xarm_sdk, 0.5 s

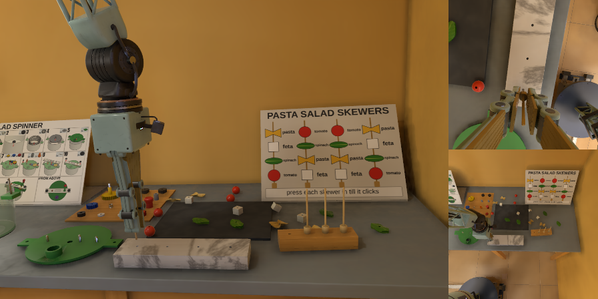R 532 294 95, 0 0 -100, -55 -84 0, 14. Base. Camera 405 -496 404, 40 89 -21, 90 -42 -6
arm.set_servo_cartesian([532.3, 293.6, 95.5, -179.8, 0.1, -33.3])
arm.set_gripper_position(69)
base.move(0.0, 0.0, 0.0)

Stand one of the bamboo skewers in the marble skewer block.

arm.set_servo_cartesian([532.9, 294.2, 63.9, -179.8, -0.1, -33.3])
arm.set_gripper_position(0)
base.move(-0.1, 0.1, 0.0)
